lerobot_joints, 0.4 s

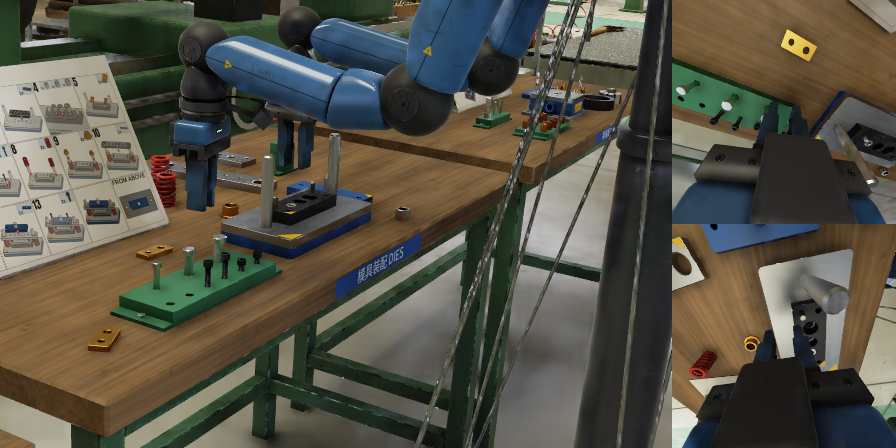R joints -15 9 94 0 -104 114, 476 -110 106, -2 0 -100, -99 17 2, 27. L joints -5 12 90 0 -102 7, 509 182 102, 0 0 -100, 4 -100 0, 19. Torso joints 801. Base. Camera -127 1456 529, 30 -90 -30, -94 -33 7
{"right_j1.pos": -14.6, "right_j2.pos": 9.5, "right_j3.pos": 93.6, "right_j4.pos": 0.4, "right_j5.pos": -104.1, "right_j6.pos": 114.3, "right_grip.pos": 29, "left_j1.pos": -4.6, "left_j2.pos": 11.9, "left_j3.pos": 89.8, "left_j4.pos": -0.1, "left_j5.pos": -101.5, "left_j6.pos": 6.6, "left_grip.pos": 20, "t1.pos": 800.8, "forward.pos": 0.0, "left.pos": 0.0, "turn_left.pos": 0.0}

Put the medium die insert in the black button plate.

{"right_j1.pos": 0.5, "right_j2.pos": 11.2, "right_j3.pos": 90.9, "right_j4.pos": -0.1, "right_j5.pos": -103.3, "right_j6.pos": 100.9, "right_grip.pos": 39, "left_j1.pos": -4.6, "left_j2.pos": 11.9, "left_j3.pos": 89.8, "left_j4.pos": -0.2, "left_j5.pos": -101.6, "left_j6.pos": 6.6, "left_grip.pos": 20, "t1.pos": 800.8, "forward.pos": 0.0, "left.pos": 0.0, "turn_left.pos": 0.0}
